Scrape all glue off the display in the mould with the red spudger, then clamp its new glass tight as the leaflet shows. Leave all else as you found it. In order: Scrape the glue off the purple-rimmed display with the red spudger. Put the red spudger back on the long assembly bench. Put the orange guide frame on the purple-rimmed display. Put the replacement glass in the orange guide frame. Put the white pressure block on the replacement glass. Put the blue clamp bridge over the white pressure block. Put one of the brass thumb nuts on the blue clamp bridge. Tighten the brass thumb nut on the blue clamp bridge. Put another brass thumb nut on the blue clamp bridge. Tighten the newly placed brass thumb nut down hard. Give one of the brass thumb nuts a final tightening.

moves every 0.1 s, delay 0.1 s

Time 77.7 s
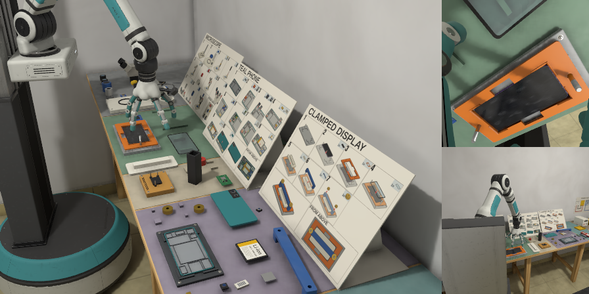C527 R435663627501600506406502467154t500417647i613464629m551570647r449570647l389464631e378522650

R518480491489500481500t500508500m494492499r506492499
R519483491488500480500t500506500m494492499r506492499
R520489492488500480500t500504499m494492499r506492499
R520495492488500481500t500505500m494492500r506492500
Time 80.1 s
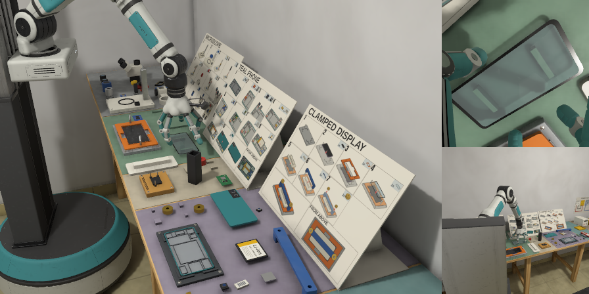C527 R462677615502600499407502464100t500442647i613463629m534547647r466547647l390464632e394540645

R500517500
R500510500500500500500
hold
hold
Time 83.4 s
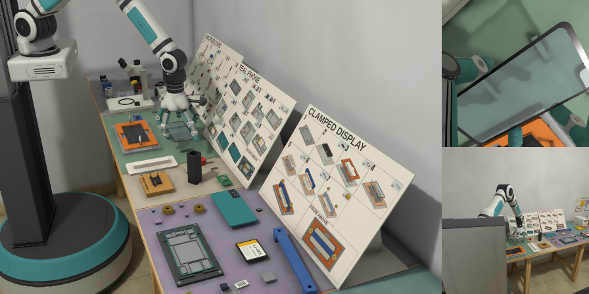C527 R458671616500600500407500464083t500451647i609465632m529540647r471540647l392465633e391536646

R457484516
R453492517
R451498518t500502499
R452501518
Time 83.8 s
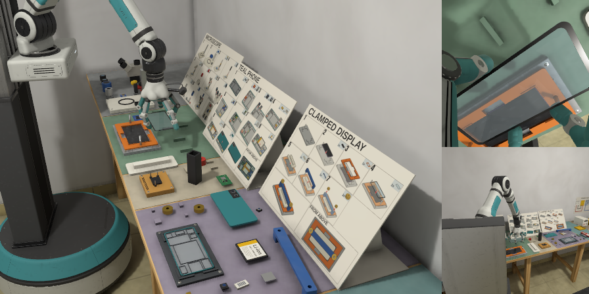C527 R440664623501600500407501464083t500451647i609465632m529540647r471540647l392465633e380523650

R456504517
R462508514
R474513509
R487518504m499499500r501499500
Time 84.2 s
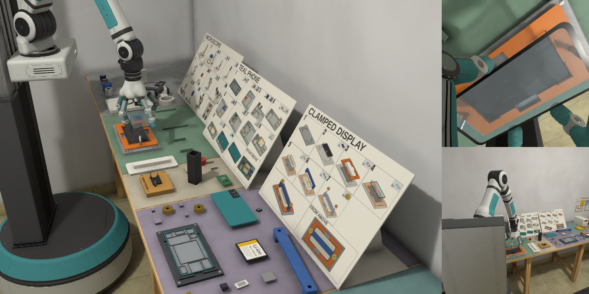C527 R420666630501600500407501464082t500451646i609465632m529540647r471540647l392465633e372517653

R495520501
R498518500
R499511500
hold
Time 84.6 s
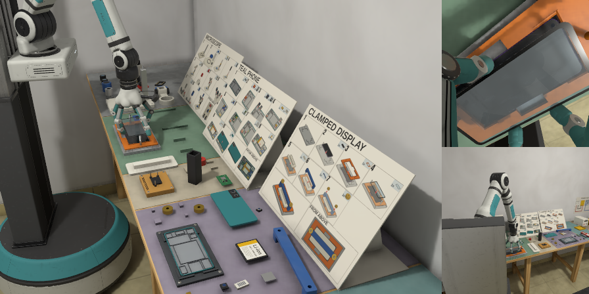C527 R417675631500600500407500464082t500451646i609465632m529540647r471540647l392465633e377521650

hold
hold
R500502500
R500505500
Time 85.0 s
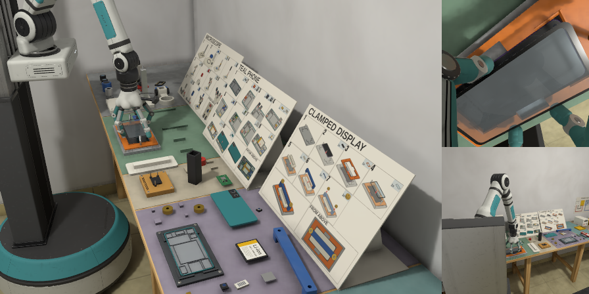C527 R417676631500600500407500464082t500451646i609465632m529540647r471540647l392465633e377521650

R500505500
R499504500
R499502500
hold
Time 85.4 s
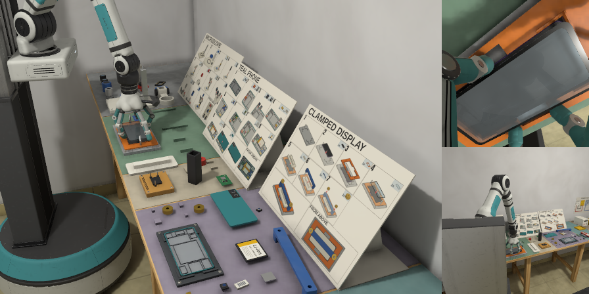C527 R417678631500600500407500464082t500451646i609465632m529540647r471540647l392465633e379523649

hold
Rt500501500m500499500r500499500l499500499
Rt500499500m500499500r500499500l499500500
Rm500501500r500501500
Rt500499500m501501500r499501500l499500499
Rt500499500m501502500r499502500l500499500
Rt500499500m502502500r498502500
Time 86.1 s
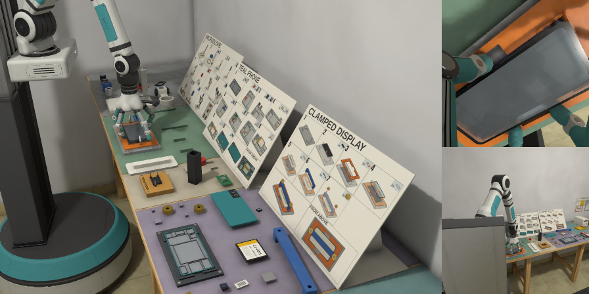C527 R417678631500600500407500464083t500450646i609465632m529540647r471540647l392465633e379523649

Rt500496500m503504500r497505500l501500501
Rm504505500r496505500l500501500
hold
Rr498503500
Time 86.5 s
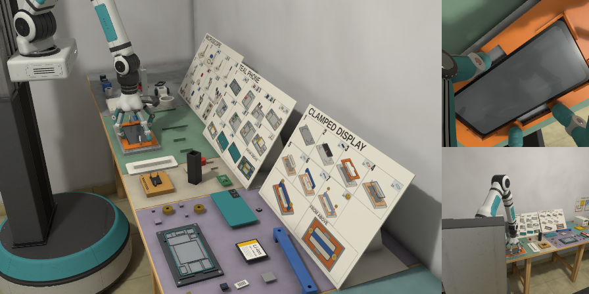C527 R417678631500600500407500464091t500447646i609465632m531544647r469544647l392465634e379523649

R499497500
R499491500
R499484500i502499499m500499500r500499500l495498496
R499478500i503499498m499498500r501498500l496498496
